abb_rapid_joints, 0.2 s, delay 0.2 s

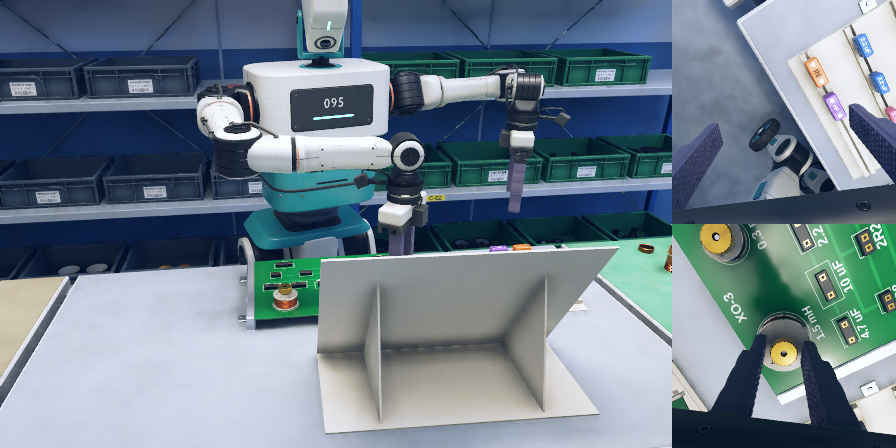R joints 87 9 -90 83 -92 89 -145, 464 10 888, 0 0 -100, -62 79 0, 36. L joints 115 88 -105 124 -84 98 -90, 330 390 957, 0 0 -100, 80 -60 -1, 128. Torso joints 340. Base. Camera 1311 -487 1423, -85 36 -40, 39 92 0
T_ROB_R: MoveAbsJ [87.4,9.4,-89.8,82.8,-92.5,89.3,-144.6], vmax, fine, tool0;
T_ROB_R: g_MoveTo 35.6;
T_ROB_L: MoveAbsJ [115.1,87.7,-104.9,124.1,-83.5,98.2,-90.4], vmax, fine, tool0;
T_ROB_L: g_MoveTo 128.0;
Set_torso [339.6];
Set_base [0.0,0.0,0.0];

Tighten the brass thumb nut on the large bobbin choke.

T_ROB_R: MoveAbsJ [87.6,9.3,-90.0,82.6,-92.2,89.1,-168.0], vmax, fine, tool0;
T_ROB_R: g_MoveTo 0.0;
Set_base [0.0,0.1,0.0];
